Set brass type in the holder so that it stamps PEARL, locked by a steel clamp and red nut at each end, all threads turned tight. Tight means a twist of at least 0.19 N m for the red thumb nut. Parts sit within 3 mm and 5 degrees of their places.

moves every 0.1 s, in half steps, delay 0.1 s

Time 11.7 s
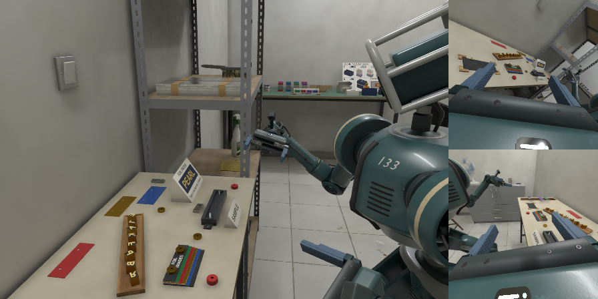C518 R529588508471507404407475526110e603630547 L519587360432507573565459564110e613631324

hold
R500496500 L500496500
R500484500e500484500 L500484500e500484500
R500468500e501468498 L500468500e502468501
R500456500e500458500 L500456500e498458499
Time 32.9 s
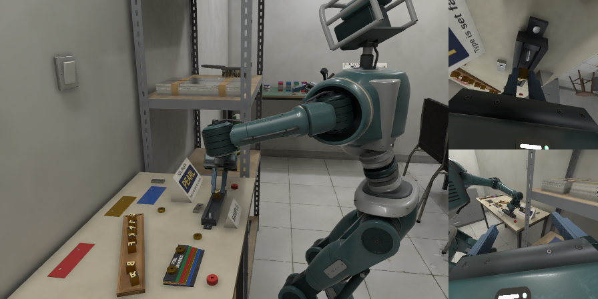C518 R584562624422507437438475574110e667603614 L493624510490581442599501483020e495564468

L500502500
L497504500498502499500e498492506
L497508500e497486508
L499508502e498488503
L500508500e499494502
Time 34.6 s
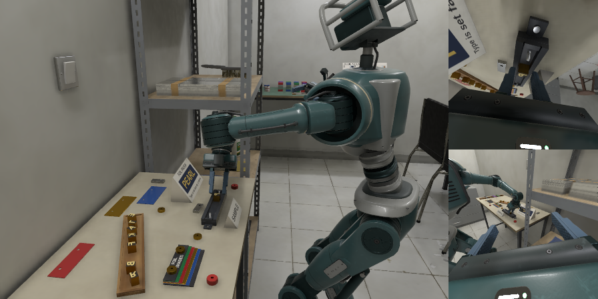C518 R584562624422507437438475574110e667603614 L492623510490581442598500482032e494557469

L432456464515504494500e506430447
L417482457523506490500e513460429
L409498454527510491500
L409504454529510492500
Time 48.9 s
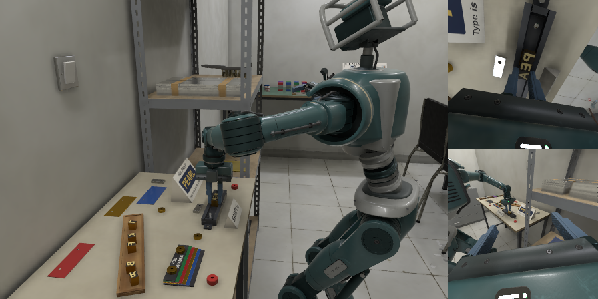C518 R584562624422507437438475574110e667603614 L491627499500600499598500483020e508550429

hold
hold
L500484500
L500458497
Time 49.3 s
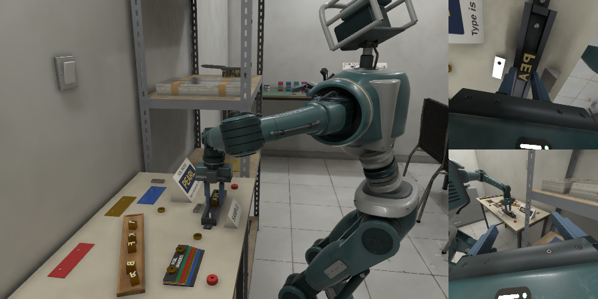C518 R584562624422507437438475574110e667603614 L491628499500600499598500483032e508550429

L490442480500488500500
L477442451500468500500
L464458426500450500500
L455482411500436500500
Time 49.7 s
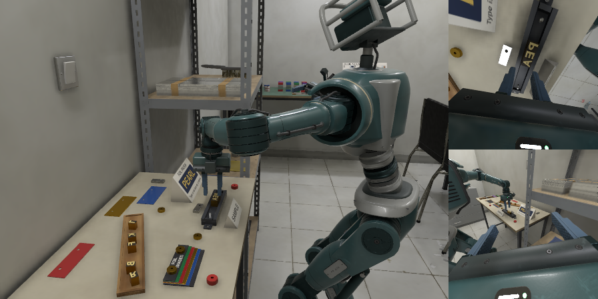C518 R584562624422507437438475574110e667603614 L488617494500600499600500494032e512548424

L452496406500430500500
L453502402500426500500
L454502403500426500500
L453500404500428500500
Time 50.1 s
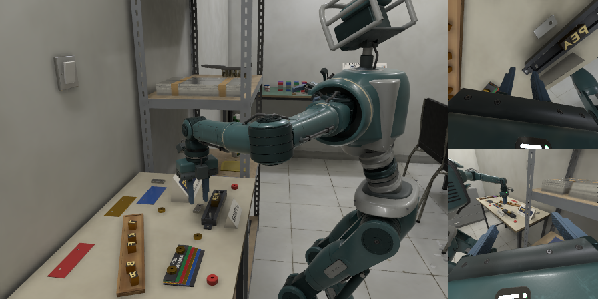C518 R584562624422507437438475574110e667603614 L478615473500600500589500545032e523549413

L453500404500428500500
L453500404500428500500
L453500404500426500500
L452500403499426502500
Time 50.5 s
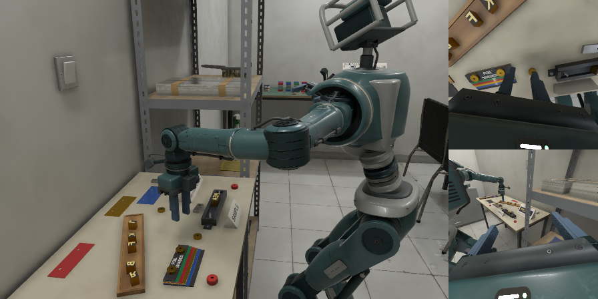C518 R584562624422507437438475574110e667603614 L468615451501600500551499586032e529550409

L453500404499428502500
L453500404500426500500
L453504404500428500500
L453508407500432500500
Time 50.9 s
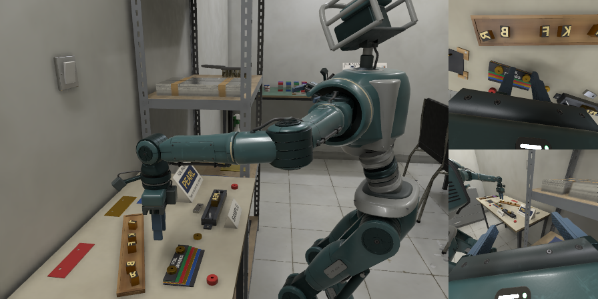C518 R584562624422507437438475574110e667603614 L458615430500600500495500600032e529549409

L456514420500446500500
L466524440500468500500
L480524464499486502500
L492512484
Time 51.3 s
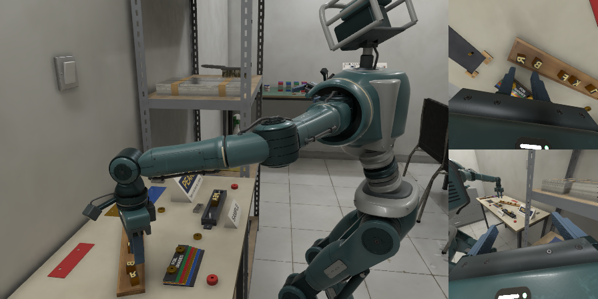C518 R584562624422507437438475574110e667603614 L449618412501600501456500590032e523550413

hold
hold
hold
L500518503498502499500
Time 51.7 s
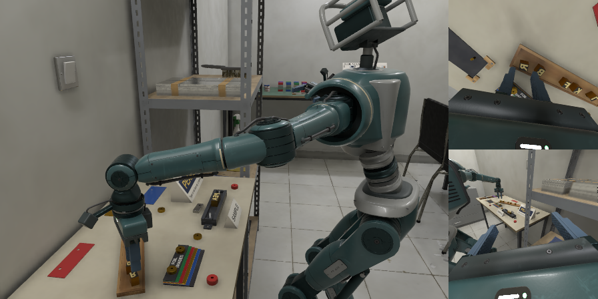C518 R584562624422507437438475574110e667603614 L448619410500600500455500589032e522550414

L499536504500502497500
L499538502
L499532502
L500522500
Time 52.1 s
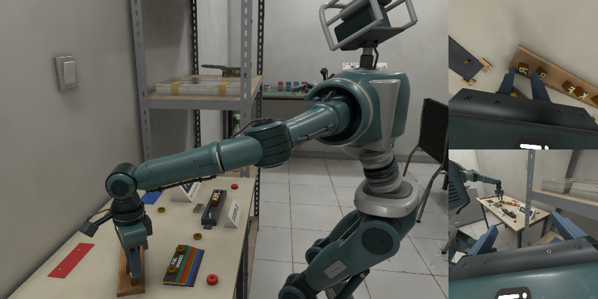C518 R584562624422507437438475574110e667603614 L448625410501600500456501590032e520551415

L500516500
hold
hold
L500500500500502500478
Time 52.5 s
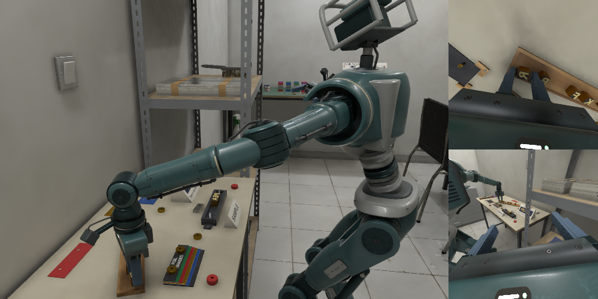C518 R584562624422507437438475574110e667603614 L448629410501600500455501590032e519552416

hold
L500500500500500500500
hold
hold
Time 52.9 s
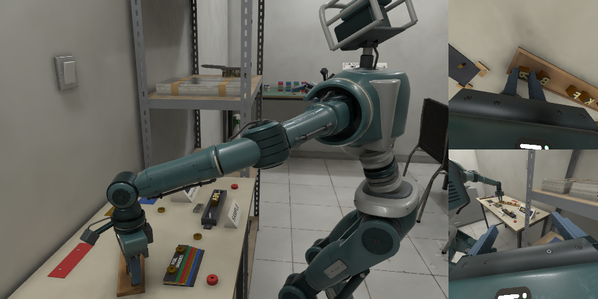C518 R584562624422507437438475574110e667603614 L448629410501600500456501590020e519552416

hold
L500472500
L503446505500502500500
L515436527500518500500
L528438552500536500500
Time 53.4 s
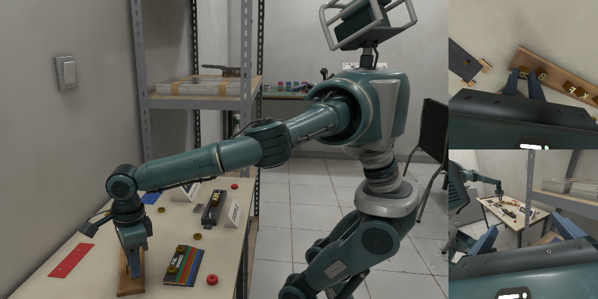C518 R584562624422507437438475574110e667603614 L448623411501600500457500590020e521551415

L539462574500554500500
L546488587500568500500
L547500593500574500500
L548500594500574500500
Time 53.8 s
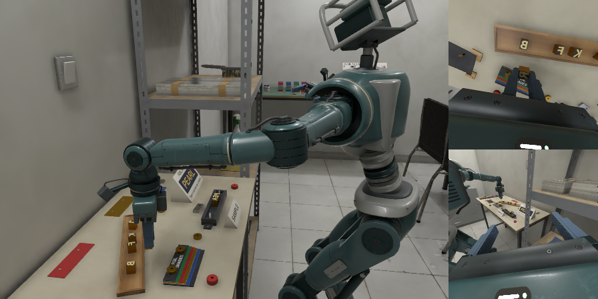C518 R584562624422507437438475574110e667603614 L456615426501600499494501600020e528549409

L550500595501574498500
L547500593501574498500
L545502594503574500500
L547502593502574501500
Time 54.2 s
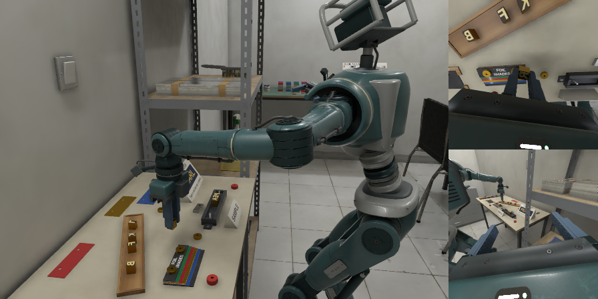C518 R584562624422507437438475574110e667603614 L466615447501600499549500587020e530549408

L548500594500574500500
L548500594500574500500
L548500591500574500500
L546500590500572500500
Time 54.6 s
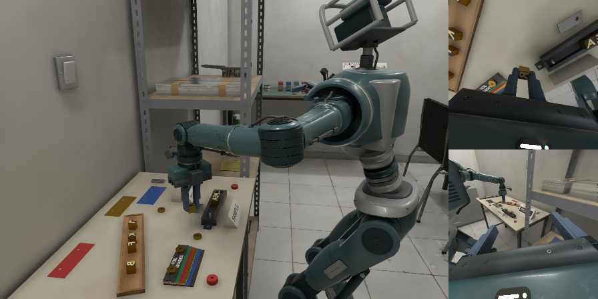C518 R584562624422507437438475574110e667603614 L476615468500600500589500546020e525549411

Re500500500 L547506593500572500500e456502539
L543514587500566500500
L534522567500546500500
L525530545501522498500
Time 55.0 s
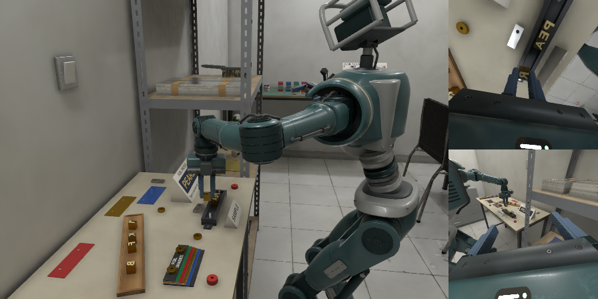C518 R584562624422507437438475574110e667603614 L486616488500600499600500493020e516550420

L511520524501508498500
L503506505
L500500500
hold
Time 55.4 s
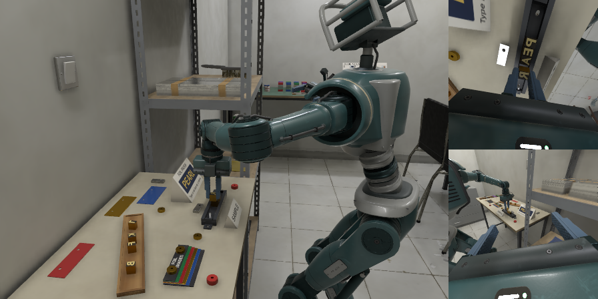C518 R584562624422507437438475574110e667603614 L490621494501600500598499482020e512552424

hold
hold
L500512500
L501524498499500502500
L501524498
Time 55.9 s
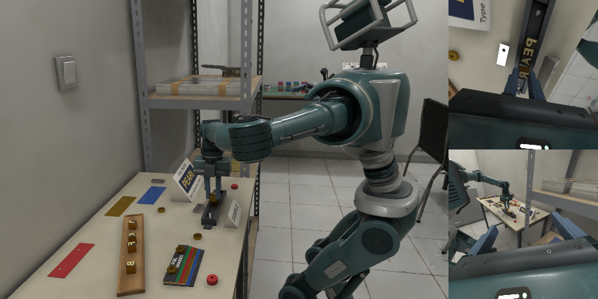C518 R584562624422507437438475574110e667603614 L490622494501600500598499483020e512552424

L500520500
L500514503
L500510503
L499508502
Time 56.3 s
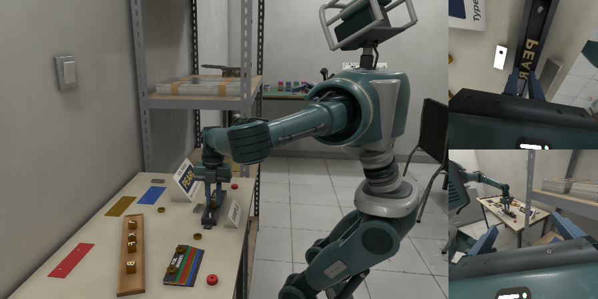C518 R584562624422507437438475574110e667603614 L490626494500600499598500482020e511553425

L500508500
L500506500
hold
hold
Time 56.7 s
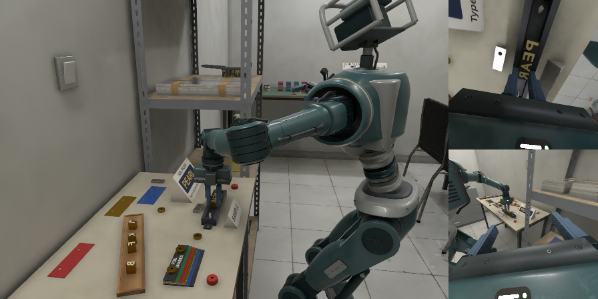C518 R584562624422507437438475574110e667603614 L490628494500600499598500482020e511553425

L499502502500500500512
hold
L500502500
hold
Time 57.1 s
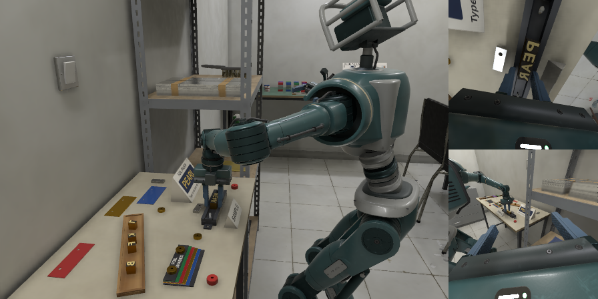C518 R584562624422507437438475574110e667603614 L490628495500600499598500482032e511553425

L500486500
L500460500
L491446495500484500500
L476446489500458500500
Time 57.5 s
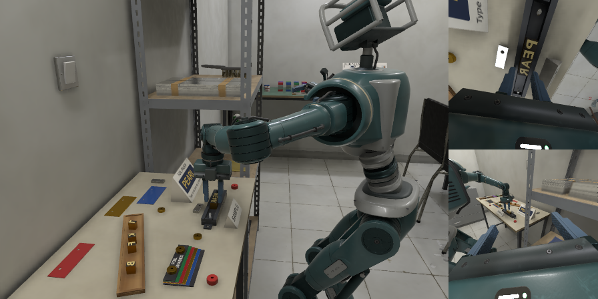C518 R584562624422507437438475574110e667603614 L490622494500600499599500484032e511553425

L464460482500440500500
L458476482500432500500
L458490482500428500500
L456498481500426500500e497494500
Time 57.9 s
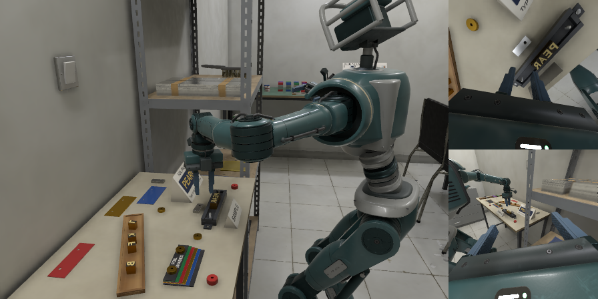C518 R584562624422507437438475574110e667603614 L481615491500600499595500530032e513551423

L455500480500428500500e499494502
L455500480502428501500e498498503
L456500481500428500500
L456500481500430500500
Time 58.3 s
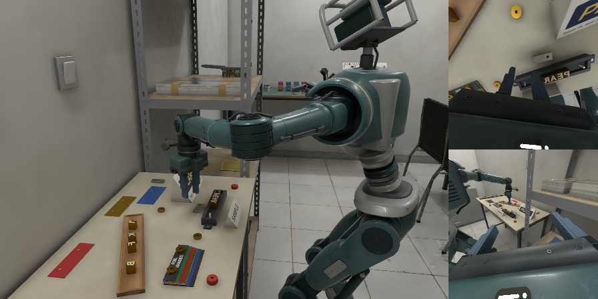C518 R584562624422507437438475574110e667603614 L472615486500600499564500577032e512550423

L456500481500428500500
L455500480502426501500
L456500481502428501500
L456500481500428500500
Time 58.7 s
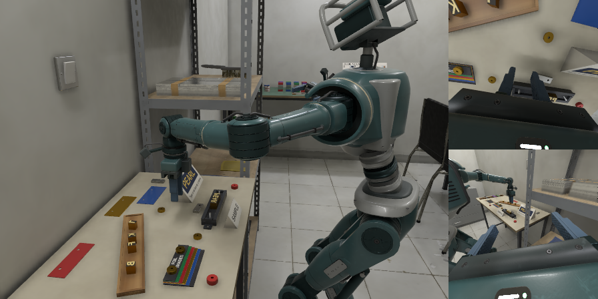C518 R584562624422507437438475574110e667603614 L462615482500600500514500599032e511551425

L456500481500430500500
L456500481500428500500
L456500481500428500500e489496514
L456500481500428500500e486492517
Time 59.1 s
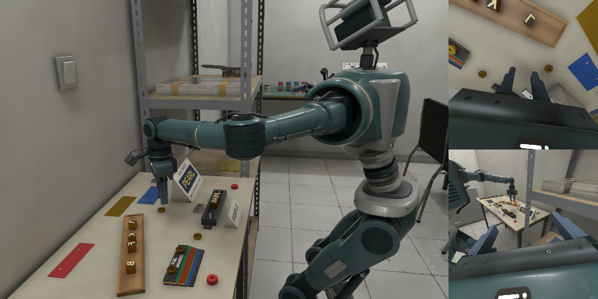C518 R584562624422507437438475574110e667603614 L452615477501600500459500591032e509551428

L455498480500428500500
L456500481500428500500
L456504481500428500500
L456508481500430500500
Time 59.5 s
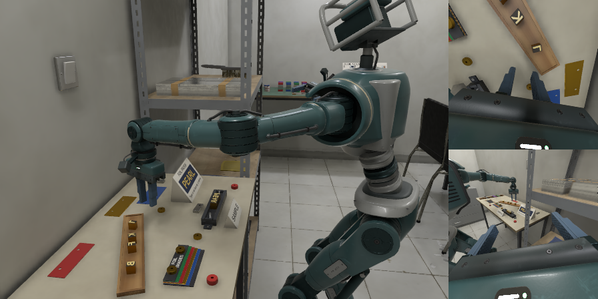C518 R584562624422507437438475574110e667603614 L442615473500600500417501555032e506550432

L460516483500440500500
L462524483500456500500
L471520488500474500500
L487510494
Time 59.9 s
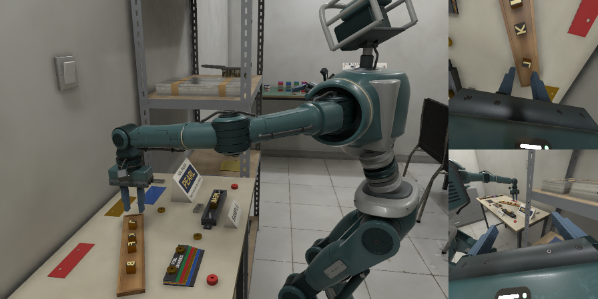C518 R584562624422507437438475574110e667603614 L434619469501600500402501518032e502552439

hold
L501500498500500503500
hold
L500498500500500500500
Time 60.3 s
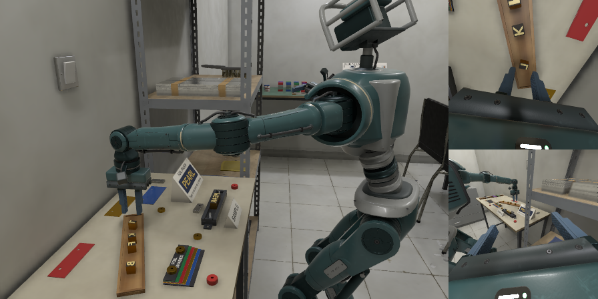C518 R584562624422507437438475574110e667603614 L433619468499600500401499516032e502553440

L499508502
L499528502500502497500
L499538502
L497536500
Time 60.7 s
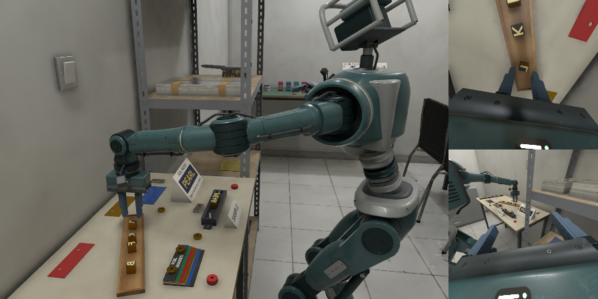C518 R584562624422507437438475574110e667603614 L433623469501600500401501517032e501554441

L498528499
L500518500
L500510500
hold
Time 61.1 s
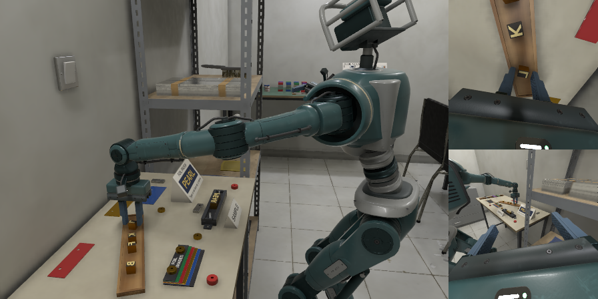C518 R584562624422507437438475574110e667603614 L432629469501600500401501517032e501556443

hold
L500500500500500500478
hold
hold
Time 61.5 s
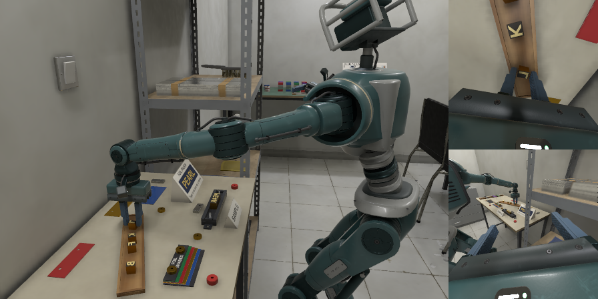C518 R584562624422507437438475574110e667603614 L432629469501600500401501517024e501557443

hold
hold
hold
L500474500
L503448500500504500500
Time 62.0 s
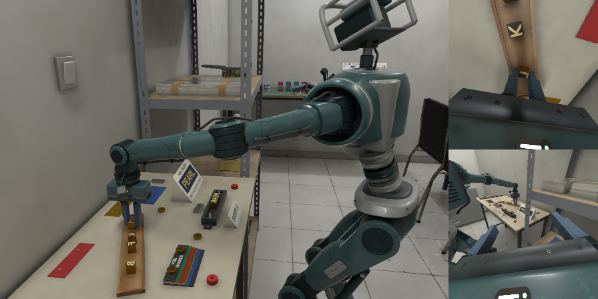C518 R584562624422507437438475574110e667603614 L433628469501600500401501517020e501557443

L516438505500524500500
L530444511500546500500
L537462514500562500500
L542482515500570500500
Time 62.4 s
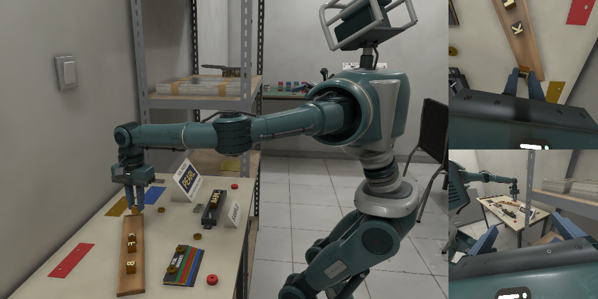C518 R584562624422507437438475574110e667603614 L437616470501600500408501540020e503552437

L542492515500572500500
L544498515500572500500
L546500516500572500500
L545500517500572500500e516494477
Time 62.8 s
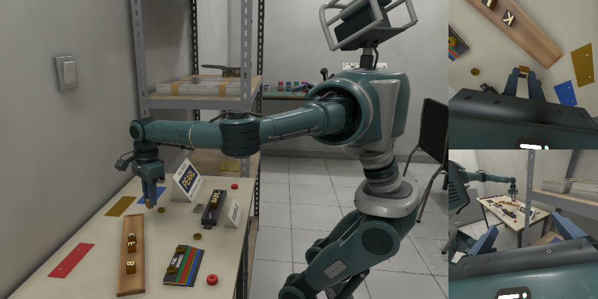C518 R584562624422507437438475574110e667603614 L447615474501600499444501583020e507551431

L543500516500572500500e513492480
L543500516502574501500e513492480
L543500516502572501500e514498483
L545500517500572500500
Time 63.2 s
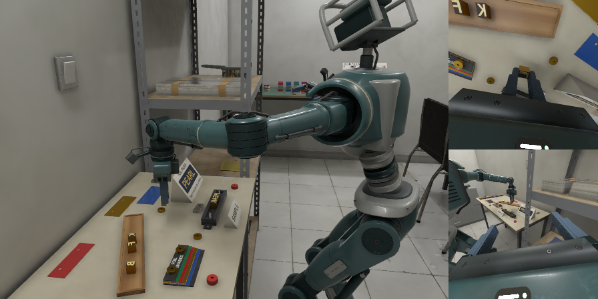C518 R584562624422507437438475574110e667603614 L456614477500600500497500600020e510550426

L544500515498572499500
L543500513500572500500
L544500515500574500500
L545500517500572500500
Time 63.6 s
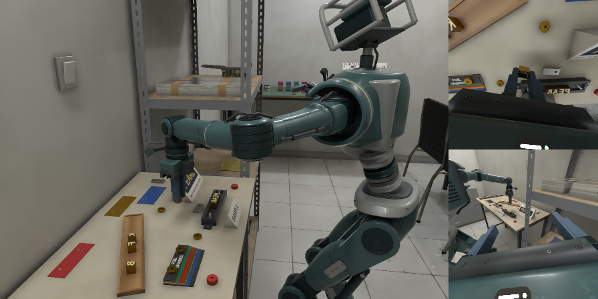C518 R584562624422507437438475574110e667603614 L466615481500600500551500586020e513550423

L545500517500572500500
L543500516500572500500
L543500516500572500500
L543502516500572500500
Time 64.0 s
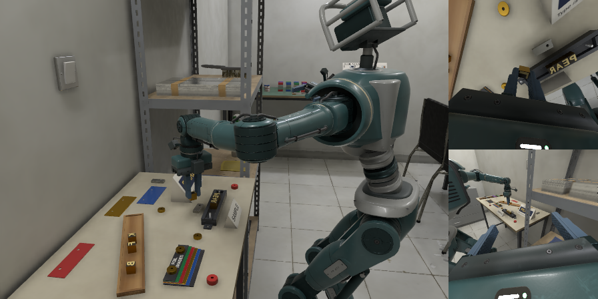C518 R584562624422507437438475574110e667603614 L476615485500600500589500546020e514550421

L542508515500572500500
L542516515500570500500
L539522513500554500500
L534526512500536500500
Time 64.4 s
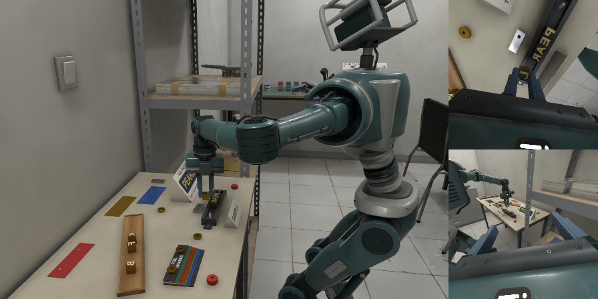C518 R584562624422507437438475574110e667603614 L485617488500600500600500495020e515551420

L521518509501518498500
hold
L500500500500500500500
hold
L501500498
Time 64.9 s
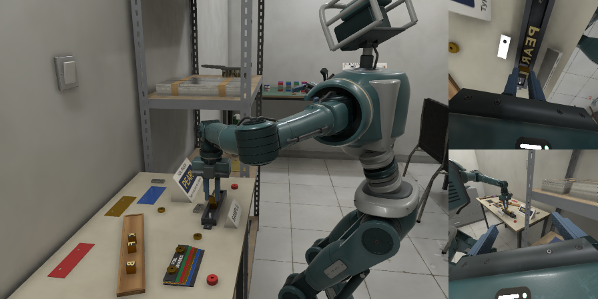C518 R584562624422507437438475574110e667603614 L489620490500600500598500482020e515552420

L501512498
L500524500497500500500e491498508
L500526500
L500520500
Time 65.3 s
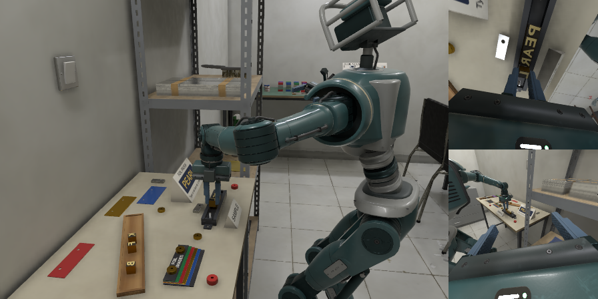C518 R584562624422507437438475574110e667603614 L489623490500600499598500482020e515552421

L500516503
L500510503
L500508503
L500508500
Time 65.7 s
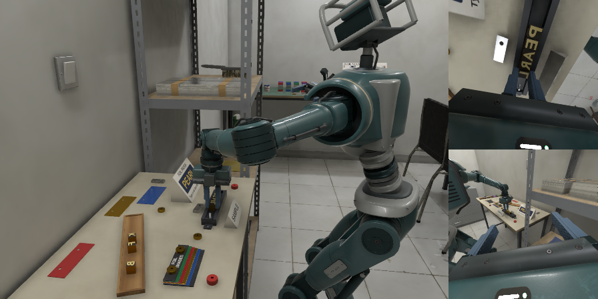C518 R584562624422507437438475574110e667603614 L489627490500600499598500482020e514552422

hold
L498504499
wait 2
L498504499500500500512
hold
